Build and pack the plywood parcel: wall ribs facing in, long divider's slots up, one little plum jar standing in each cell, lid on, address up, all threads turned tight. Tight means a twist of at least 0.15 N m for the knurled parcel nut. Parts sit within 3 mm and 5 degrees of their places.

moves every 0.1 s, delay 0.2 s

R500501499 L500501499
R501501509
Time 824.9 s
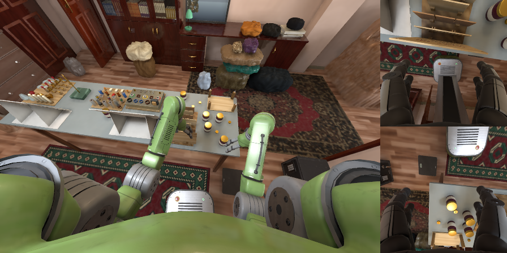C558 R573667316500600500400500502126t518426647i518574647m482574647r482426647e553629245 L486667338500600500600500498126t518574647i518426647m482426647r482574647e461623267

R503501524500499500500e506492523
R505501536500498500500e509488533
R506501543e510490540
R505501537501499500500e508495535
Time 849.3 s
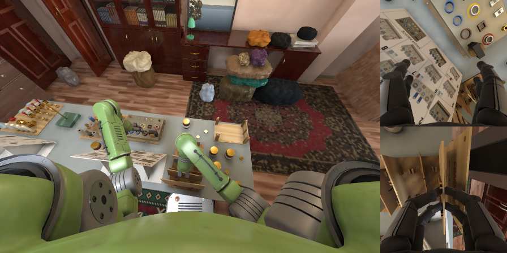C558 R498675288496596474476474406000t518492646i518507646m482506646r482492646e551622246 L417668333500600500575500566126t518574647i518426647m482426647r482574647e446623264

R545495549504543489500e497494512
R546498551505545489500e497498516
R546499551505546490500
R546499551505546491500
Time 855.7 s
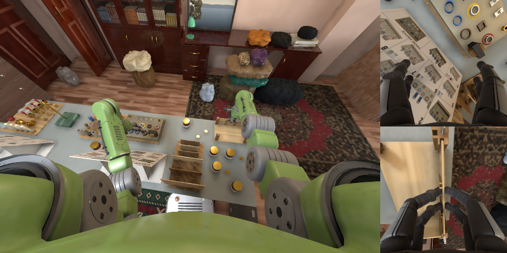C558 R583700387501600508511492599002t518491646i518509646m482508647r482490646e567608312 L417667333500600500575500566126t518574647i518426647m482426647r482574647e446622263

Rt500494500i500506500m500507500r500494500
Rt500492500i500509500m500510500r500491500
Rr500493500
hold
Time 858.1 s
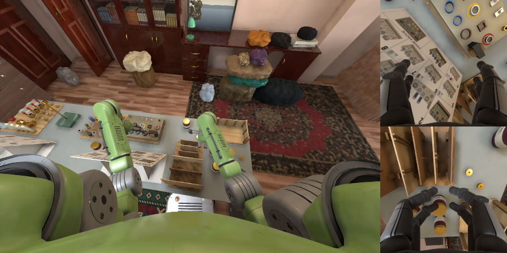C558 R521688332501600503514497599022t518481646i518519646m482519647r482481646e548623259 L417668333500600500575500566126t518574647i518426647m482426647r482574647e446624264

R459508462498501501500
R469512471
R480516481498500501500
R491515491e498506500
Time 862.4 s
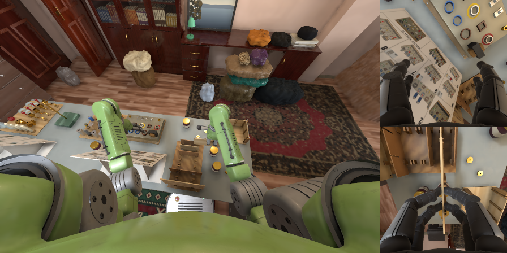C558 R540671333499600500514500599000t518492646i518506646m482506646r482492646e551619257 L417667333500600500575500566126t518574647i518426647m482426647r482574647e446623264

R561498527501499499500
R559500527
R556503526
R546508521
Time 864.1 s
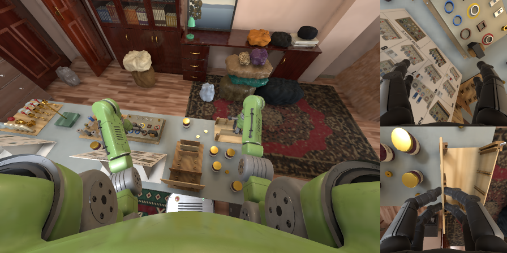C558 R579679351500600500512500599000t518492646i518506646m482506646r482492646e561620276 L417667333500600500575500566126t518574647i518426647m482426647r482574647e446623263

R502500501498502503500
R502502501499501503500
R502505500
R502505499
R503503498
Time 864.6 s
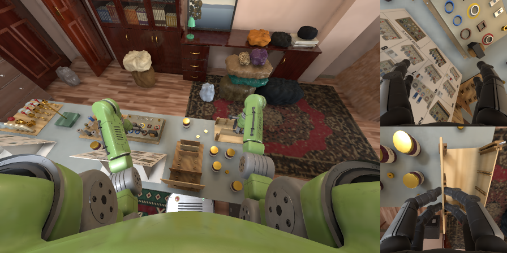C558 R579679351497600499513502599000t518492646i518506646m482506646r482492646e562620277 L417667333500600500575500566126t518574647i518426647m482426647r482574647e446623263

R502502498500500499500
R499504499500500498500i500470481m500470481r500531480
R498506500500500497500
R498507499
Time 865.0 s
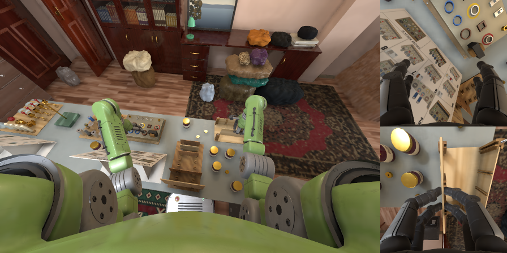C558 R580680351497600499513502599000t518492646i518506646m482506646r482492646e562620277 L417667333500600500575500566126t518574647i518426647m482426647r482574647e446623263

R499505499500500499500
R499502499
hold
hold
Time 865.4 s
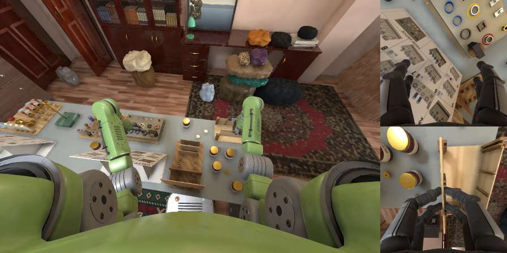C558 R579682351500600498513502599000t518492646i518506646m482506646r482492646e561621277 L417667333500600500575500566126t518574647i518426647m482426647r482574647e446623263

hold
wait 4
R499508499
R499516499
R499525499
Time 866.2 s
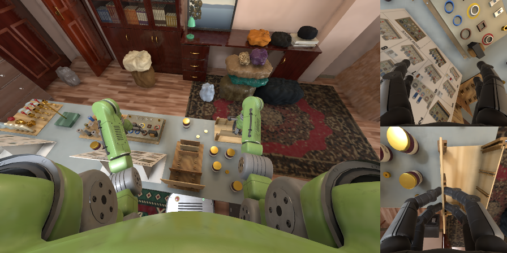C558 R579682351500600498513502599000t518492646i518506646m482506646r482492646e561621277 L417667333500600500575500566126t518574647i518426647m482426647r482574647e446623263

R500529499
R500530499
R500527499
R500521499
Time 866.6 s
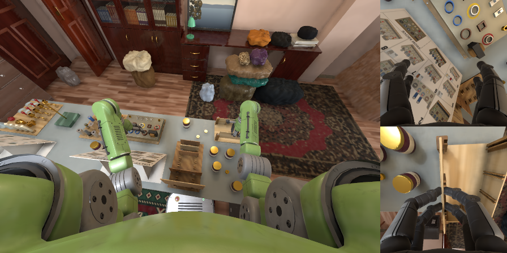C558 R579693351500600498513502599000t518492646i518506646m482506646r482492646e561625278 L417667333500600500575500566126t518574647i518426647m482426647r482574647e446623263

R500515499
R500508499
hold
hold
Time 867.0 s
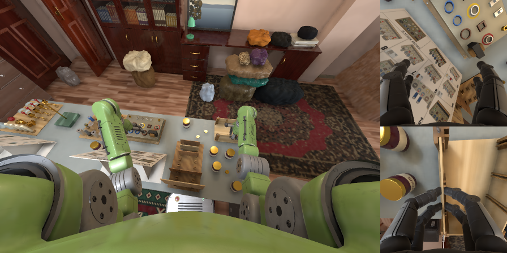C558 R579700351500600498513502599000t518492646i518506646m482506646r482492646e561626278 L417667333500600500575500566126t518574647i518426647m482426647r482574647e446623263

hold
Rt500517491i500477487m500477487r500524486
Rt500506497i500492496m500492496r500509496
Rt500499500i500501500m500501500r500499500
Rt500499500i500501500m500501500r500499500
Rt500499500i500501500m500501500r500499500
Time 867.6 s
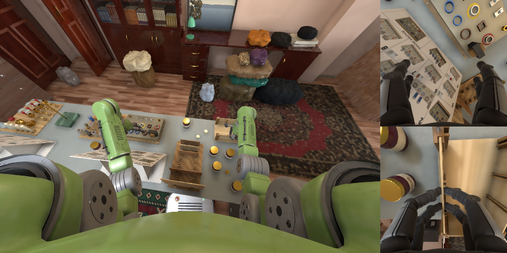C558 R579700352500600499513501599000t518491646i518507646m482507646r482491646e561627278 L417667333500600500575500566126t518574647i518426647m482426647r482574647e446623264

Rt500498500i500502500m500502500r500499500
Rt500494500i500507500m500507500r500495500
Rt500490500i500511500m500511500r500490500
Rt500494500m500509500r500492500
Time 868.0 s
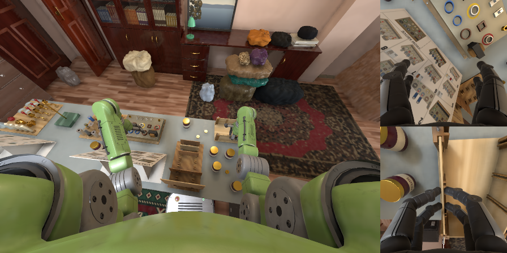C558 R579701351500600498513502599007t518487646i518510646m482510646r482489646e561627278 L417667333500600500575500566126t518574647i518426647m482426647r482574647e446623263

Rr500496500
R501499500
R501492500
R499482499
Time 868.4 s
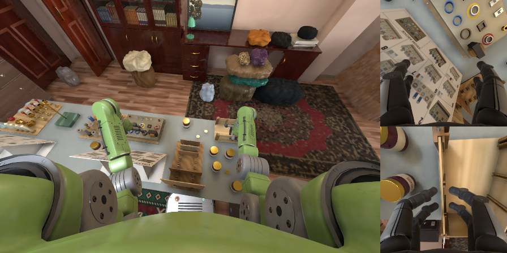C558 R579701351500600498513502599022t518481646i518519646m482519646r482481646e561627278 L417667333500600500575500566126t518574647i518426647m482426647r482574647e446623263

R490473497
R479469494
R462474489
R447483486
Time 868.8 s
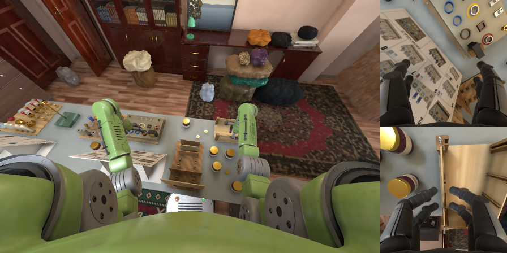C558 R575691351500600499513501599022t518481646i518519646m482519646r482481646e559624275 L417667333500600500575500566126t518574647i518426647m482426647r482574647e446623263

R437493483
R433498483500501500500
R432502483
R432504483
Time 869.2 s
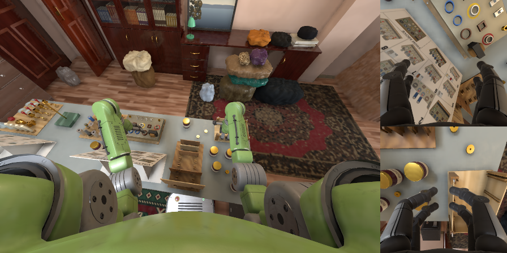C558 R551686345501600499513501599022t518481646i518519646m482519646r482481646e552623268 L417667333500600500575500566126t518574647i518426647m482426647r482574647e446623264

R432505483
R432506482
R434506483
R439508484501501501500
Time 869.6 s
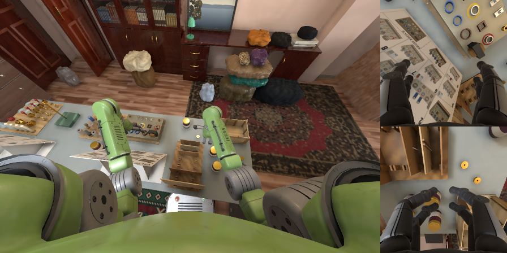C558 R527687339501600499514500599022t518481646i518519646m482519646r482481646e548622265 L417667333500600500575500566126t518574647i518426647m482426647r482574647e446623264

R453513488
R469516491
R485515495
R495510498
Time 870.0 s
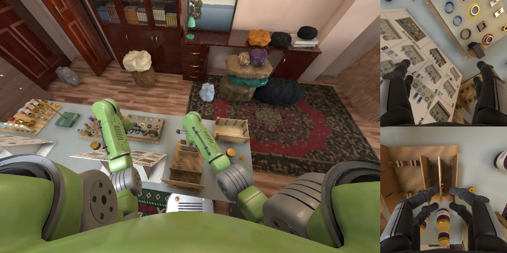C558 R505690334501600500515499599022t518481646i518519646m482519646r482481646e542622266 L417667333500600500575500566126t518574647i518426647m482426647r482574647e447623264

R501506499
hold
R501501499
hold
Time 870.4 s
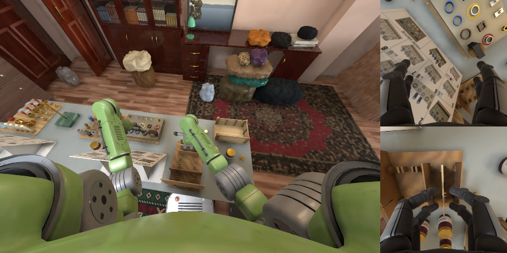C558 R502694333500600500515500599022t518481646i518519646m482519646r482481646e540623266 L417667333500600500575500566126t518574647i518426647m482426647r482574647e446623264

R500501499
hold
R501503499t500502500i500498500m500498500r500502500 L501501499
R501509499t500504500i500496500m500496500r500504500
R500514499
R499515498t500504500i500496500m500496500r500504500
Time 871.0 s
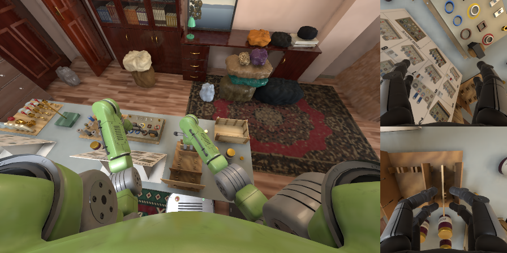C558 R502694333500600500515500599020t518482646i518518646m482518646r482482646e540623266 L417667333500600500575500566126t518574647i518426647m482426647r482574647e447623264

R500513498t500504500i500496500m500496500r500504500
R501508499i500496500m500496500r500504500
Rt500504500i500496500m500496500r500504500
R500501499t500504500i500496500m500496500r500504500
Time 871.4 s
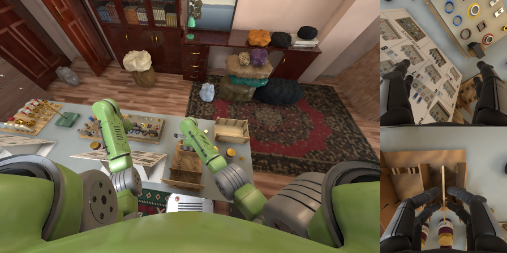C558 R502700333500600500515500599012t518487646i518514646m482514646r482486646e540625267 L417667333500600500575500566126t518574647i518426647m482426647r482574647e446623263

Ri500496500m500496500r500504500
Rt500504500i500496500m500496500r500504500
R501499499t500499500i500498500m500498500r500504500
R501492499t500503498i500494497m500493497r500506497
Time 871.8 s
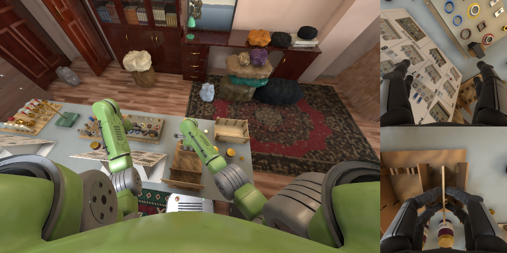C558 R502700333500600500515500599003t518491646i518510646m482509647r482491646e540625267 L417667333500600500575500566126t518574647i518426647m482426647r482574647e446623264

R501482500t500512494i500481490m500481490r500518490
R501466500t500521489i500471483m500470482r500528482
R502453500t500521488i500470481m500469480r500530481
R507448503499505500500
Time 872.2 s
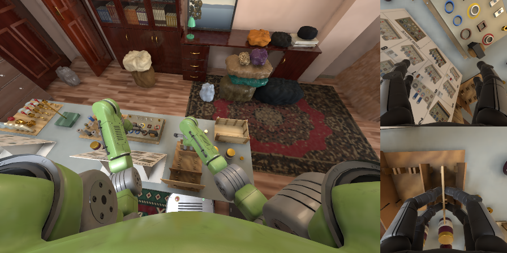C558 R502695333500600500515500599000t518493646i518507646m482508646r482493646e540622266 L417667333500600500575500566126t518574647i518426647m482426647r482574647e447623263

R515453510499512500500m500470481
R529467521499524500500
R542482530499535500500
R551491537500542499500
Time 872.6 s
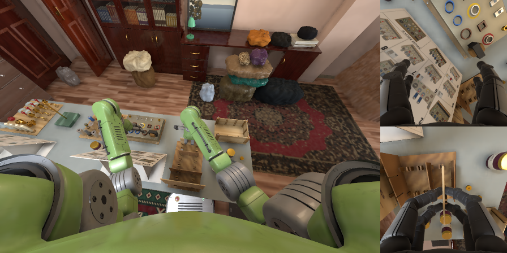C558 R506675336500600501526500597000t518494645i518507645m482507646r482493645e542615268 L417667333500600500575500566126t518574647i518426647m482426647r482574647e447623264

R555495540500545499500
R556497540500546499500
R556497540501547500500e514490532
R554498539501546499500e515490534
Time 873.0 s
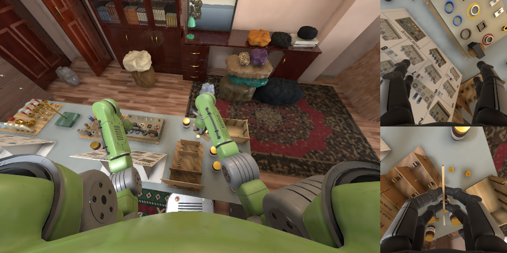C558 R526671351500600499576501565000t518494645i518507645m482507646r482493645e546610278 L417667333500600500575500566126t518574647i518426647m482426647r482574647e446623263

R552501537501544499500e516489535
R543507531501537499500
R533513523501527499500
R518517512501515499500
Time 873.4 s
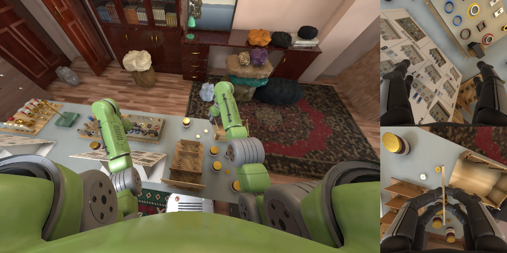C558 R548670367500600499600500508000t518494645i518507645m482507646r482493645e552605292 L417666333500600500575500566126t518574647i518426647m482426647r482574647e446623263

R507518504502506499500
R501514499
R499508498501500500500
R499503499
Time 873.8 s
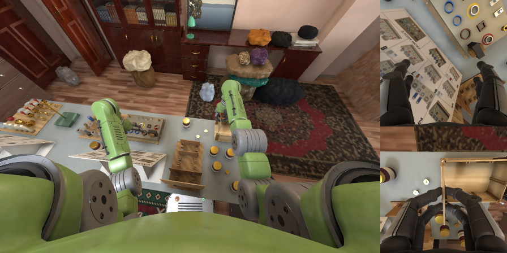C558 R555677372500600499599500488000t518494645i518507645m482507646r482493645e553606295 L417666332500600500575500566126t518574647i518426647m482426647r482574647e446623263

hold
hold
hold
R500501499
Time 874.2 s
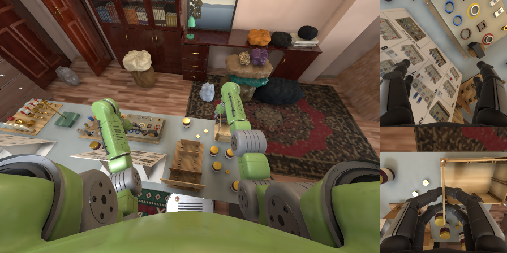C558 R554678372500600500599500488000t518494645i518507645m482507646r482493645e554606295 L417666333500600500575500566126t518574647i518426647m482426647r482574647e446623263

hold
R500501499501500500500
R500500498503500499500
R501501497505499499500
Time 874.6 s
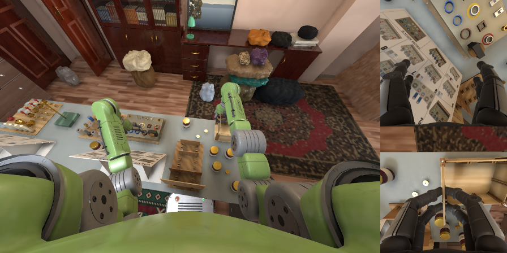C558 R554678372500600500599500488000t518494645i518507645m482507646r482493645e553607295 L417666333500600500575500566126t518574647i518426647m482426647r482574647e446623263

R500503497
R500505498
R500504498
R500503497
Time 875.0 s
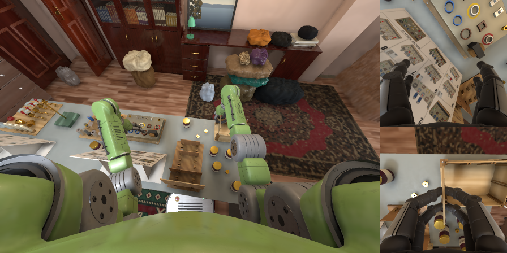C558 R554679372501600505599500489000t518494645i518507645m482507646r482493645e553609292 L417666333500600500575500566126t518574647i518426647m482426647r482574647e446623263

R500502498499500500500
R501503500497500500500
R501505501497500500500
R501507502497500501500
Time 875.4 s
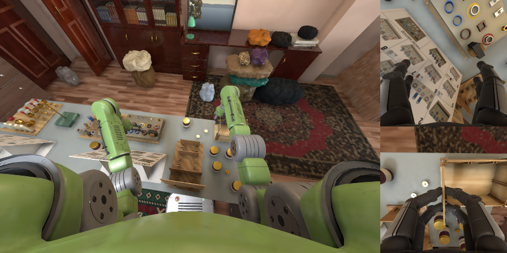C558 R554680371501600504599499489000t518494645i518507645m482507646r482493645e553609291 L417666333500600500575500566126t518574647i518426647m482426647r482574647e446623263

hold
hold
hold
hold
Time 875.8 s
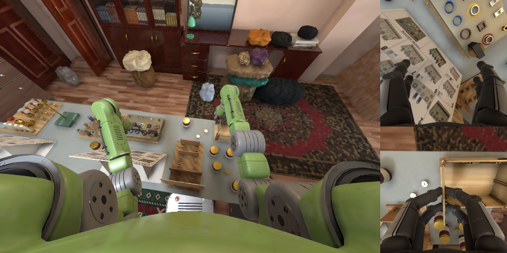C558 R554682372500600500599500489000t518494645i518507645m482507646r482493645e553608295 L417666333500600500575500566126t518574647i518426647m482426647r482574647e446623263

hold
R500508499
R500517500
R500525500
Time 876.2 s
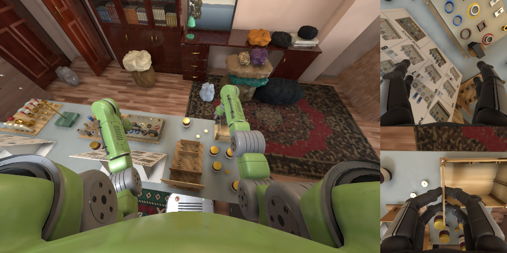C558 R554682372500600500599500489000t518494645i518507645m482507646r482493645e553608295 L417666333500600500575500566126t518574647i518426647m482426647r482574647e446623263

R501529500
R501530498
R500527499
R500521499
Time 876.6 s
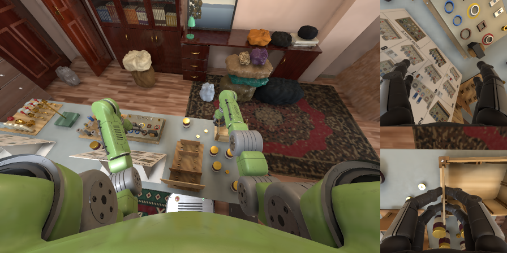C558 R555692372500600499599500489000t518494645i518507645m482507646r482493645e553611297 L417666333500600500575500566126t518574647i518426647m482426647r482574647e446623263

R500514499
R500508498
R500503499
hold
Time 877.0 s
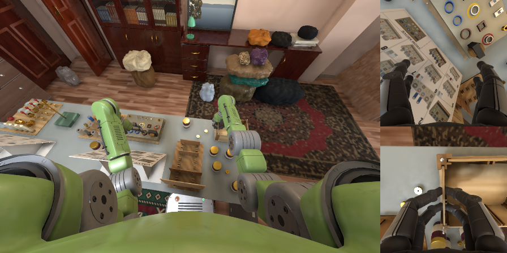C558 R554700372500600500599500489000t518494645i518507645m482507645r482493645e553614298 L417666333500600500575500566126t518574647i518426647m482426647r482574647e446623263

hold
Rt500515492i500477487m500477487r500523487
Rt500505498i500492497m500492497r500508497
Rt500499500i500501500m500501500r500499500
Rt500499500i500501500m500501500r500499500
Rt500498500i500501500m500501500r500499500
Rt500498500i500502500m500502500r500498500
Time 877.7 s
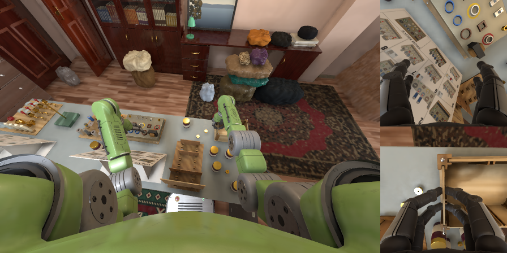C558 R554700372500600500599500489001t518492646i518509646m482509646r482492646e554614299 L417666333500600500575500566126t518574647i518426647m482426647r482574647e446623264

Rt500494500i500505500m500506500r500494500
Rt500492500i500509500m500509500r500490500
Rr500492500
Rt500496501r500495501
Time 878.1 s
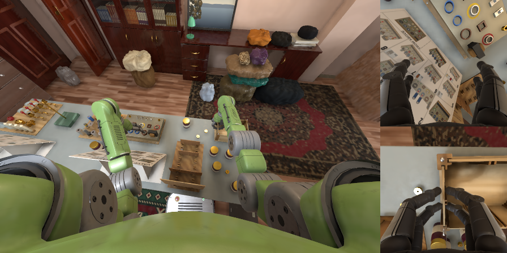C558 R554700372500600500599500489012t518486646i518514646m482514646r482486646e553614298 L417666333500600500575500566126t518574647i518426647m482426647r482574647e446623263

R501499499t500498501i500502501
R501492499
R500484498t500499500
R495474493500497500500
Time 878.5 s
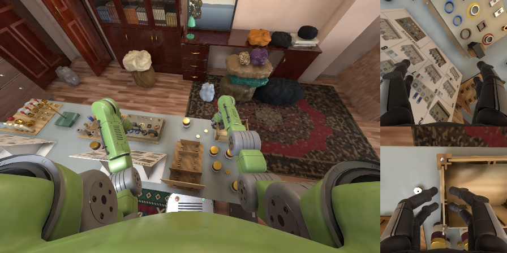C558 R555699372500600500599500489022t518482647i518519647m482519646r482481647e554613298 L417666333500600500575500566126t518574647i518426647m482426647r482574647e446623263

R489468485500492500500
R480473472500485500500
R471483459499478500500
R464493450499473500500
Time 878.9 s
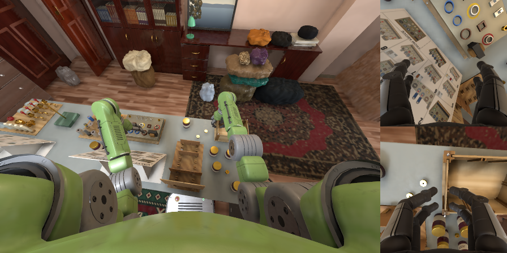C558 R550687366500600501600500500022t518481647i518519647m482519646r482481647e552612289 L417666332500600500575500566126t518574647i518426647m482426647r482574647e446623263

R462499447499470500500
R461503445499470500500
R460504445498470500500
R460504445498469500500
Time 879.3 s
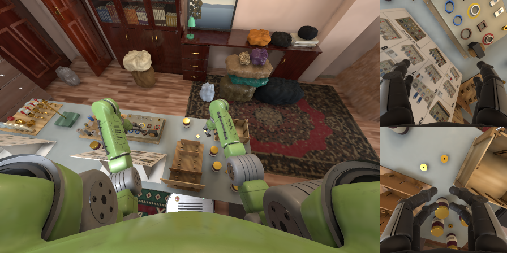C558 R535685346501600502592499539022t518481647i518519647m482519646r482481647e548615270 L417666333500600500575500566126t518574647i518426647m482426647r482574647e446623264

R461504445498469501500
R461505445499470501500
R460505445499470501500
R460504445499469500500
